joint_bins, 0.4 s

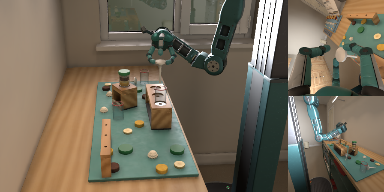R joints 30 3 117 112 -97 123, 392 86 311, 20 89 -42, -8 -41 -91, 43, tips 0 -26 150, 27 15 152, -27 16 152. Torso joints 787. Base. Camera 599 1333 703, -10 -91 -40, -99 11 0

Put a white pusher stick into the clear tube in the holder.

132 116 89 122 108 80 48 128 128 128 128 128 128 128 128 128 128 128 128 128
